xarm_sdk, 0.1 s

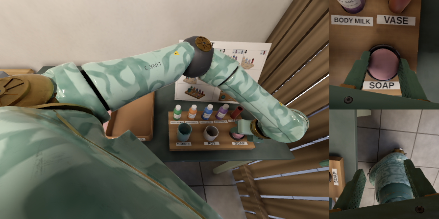R 448 -263 1009, -2 0 -100, -47 -88 1, 59. L 500 -46 883, 30 19 -94, 54 -84 0, 43. Base. Head 42 55. Camera 126 48 1349, 43 39 -82, 67 -74 0
right.set_servo_cartesian([448.0, -262.7, 1008.8, 179.3, 0.7, -28.2])
right.set_gripper_position(458)
left.set_servo_cartesian([499.8, -46.3, 882.7, 179.8, -20.4, 32.7])
left.set_gripper_position(330)
base.move(0.0, 0.0, 0.0)
head.move(41.9, 54.7)

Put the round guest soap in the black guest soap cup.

right.set_servo_cartesian([447.9, -262.4, 1008.9, 179.3, 0.7, -28.2])
left.set_servo_cartesian([499.8, -45.8, 883.2, 179.7, -20.4, 32.7])
left.set_gripper_position(446)
